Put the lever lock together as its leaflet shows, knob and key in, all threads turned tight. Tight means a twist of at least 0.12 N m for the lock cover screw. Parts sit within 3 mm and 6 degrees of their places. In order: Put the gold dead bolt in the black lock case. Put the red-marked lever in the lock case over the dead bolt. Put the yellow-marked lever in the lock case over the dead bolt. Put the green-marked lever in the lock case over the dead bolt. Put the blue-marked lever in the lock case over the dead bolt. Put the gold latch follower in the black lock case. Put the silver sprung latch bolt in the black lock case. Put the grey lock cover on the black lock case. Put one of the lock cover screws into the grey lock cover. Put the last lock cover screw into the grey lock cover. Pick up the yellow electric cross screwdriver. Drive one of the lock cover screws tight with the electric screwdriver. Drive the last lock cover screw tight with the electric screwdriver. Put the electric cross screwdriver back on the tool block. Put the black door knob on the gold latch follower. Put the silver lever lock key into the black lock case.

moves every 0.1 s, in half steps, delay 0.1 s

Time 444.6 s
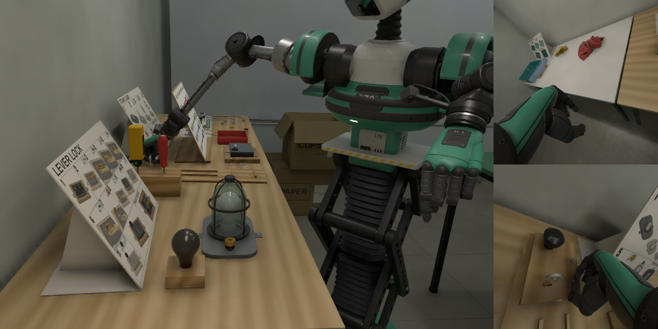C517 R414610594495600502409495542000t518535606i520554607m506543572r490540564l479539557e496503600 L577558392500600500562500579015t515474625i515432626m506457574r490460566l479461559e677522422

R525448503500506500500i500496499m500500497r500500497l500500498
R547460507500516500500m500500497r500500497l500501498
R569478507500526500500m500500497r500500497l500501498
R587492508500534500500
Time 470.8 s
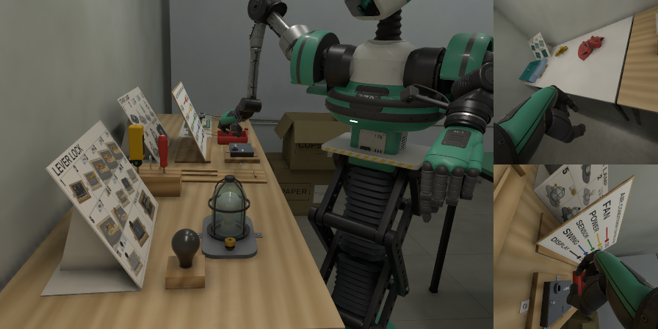C517 R485588623519578560411489543007t518531607i518563608m507544574r490540566l479539560e511472599 L577558392500600500562500579015t515474625i515432626m506457574r490460566l479461559e677522422

R445508402508492469500
R447490413503486472500
R445468426495480477500
R442448434490474480500
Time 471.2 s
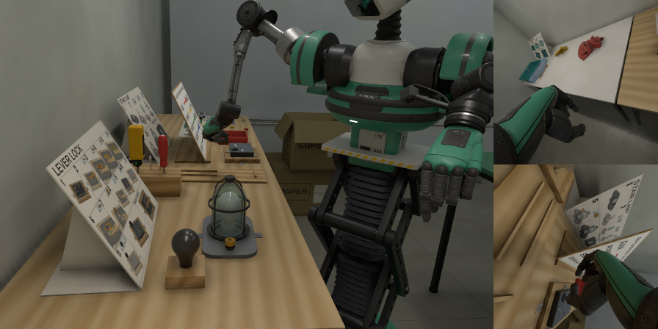C517 R474588603531569565407508536007t518531607i518563608m507544574r490540566l479539560e505477598 L577558392500600500562500579015t515474625i515432626m506457574r490460566l479461559e677522422

R439434437486470482500
R439430437483468483500
R437428437482466484500
R437428437484468484500
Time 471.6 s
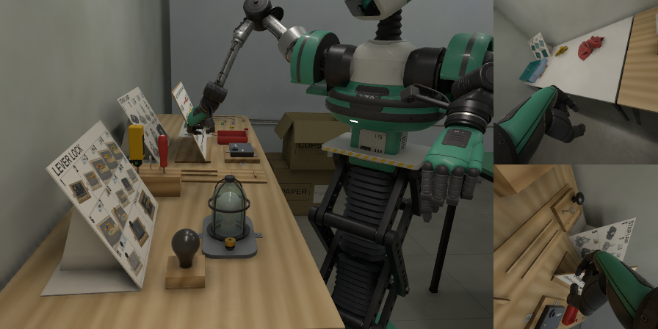C517 R461575589526572564404523513007t518531607i518563608m507544574r490540566l479539560e512470598 L577558391500600500562500579015t515474625i515432626m506457574r490460566l479461559e677522422

R438430439484468484500
R438430439483468483500
R435428439483468483500
R437428437484468484500
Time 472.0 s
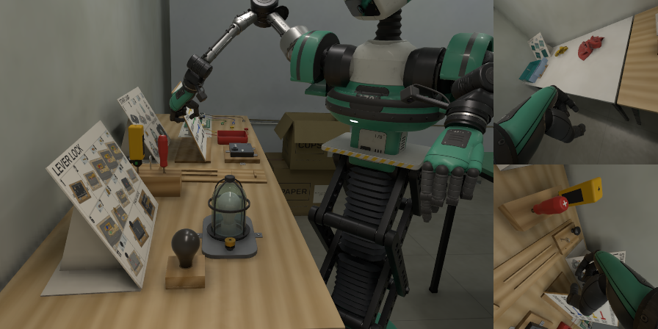C517 R448560575521577561407535487007t518531607i518563608m507544574r490540566l479539560e513470600 L577558392500600500562500579015t515474625i515432626m506457574r490460566l479461559e677522422

R438430439484468484500
R438430439483468483500
R437430437483468483500
R437432437484468484500
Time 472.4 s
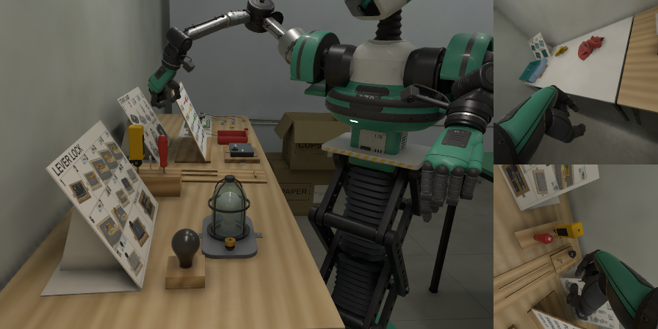C517 R434545561517581556419543461007t518531607i518563608m507544574r490540566l479539560e506478599 L577558392500600500562500579015t515474625i515432626m506457574r490460566l479461559e677522422

R440436443486470485500
R447442450488474486500
R451448458488476486500
R455454463488474486500
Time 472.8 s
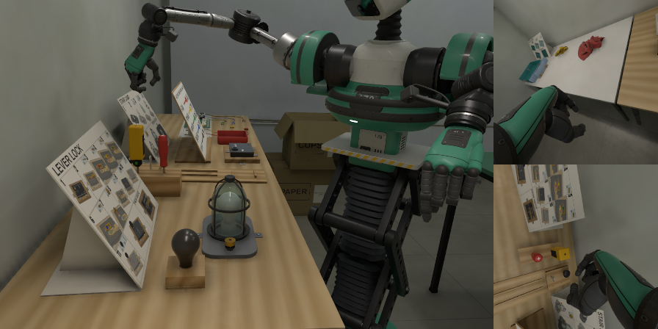C517 R422531549515585550434547441007t518531607i518563608m507544574r490540566l479539560e493487590 L577558392500600500562500579015t515474625i515432626m506457574r490460566l479461559e677522422

R456458461486472485500
R467474464483470490500
R478498472478468497500
R491520489476468500500
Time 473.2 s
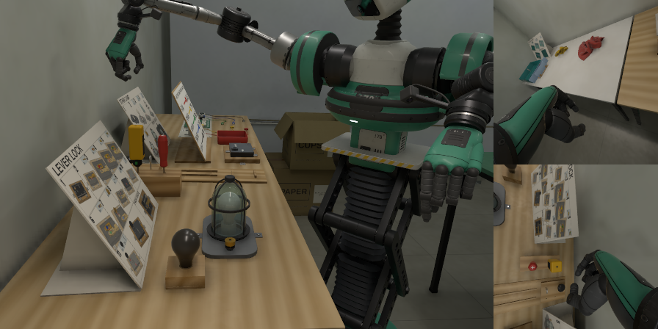C517 R415525541515588545451546426007t518531607i518563608m507544574r490540566l479539560e488484580 L577558391500600500562500579015t515474625i515432626m506457574r490460566l479461559e677522422

R500536500476468500500
R505546506477468501500
R508550506477468501500
R509552504476470500500
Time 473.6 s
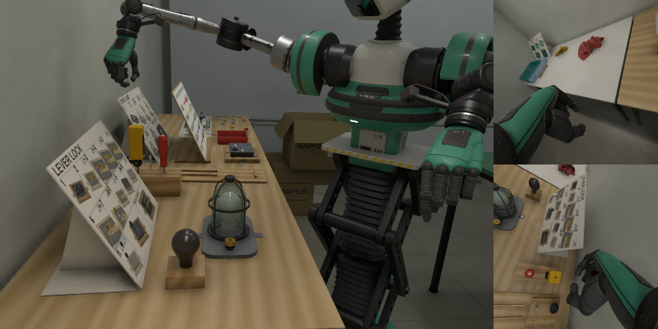C517 R414532540506595531471532410007t518531607i518563608m507544574r490540566l479539560e488493585 L577558392500600500562500579015t515474625i515432626m506457574r490460566l479461559e677522422

R512552504476470500500
R511550505476468500500
R511550505477468498500
R508548506478470499500
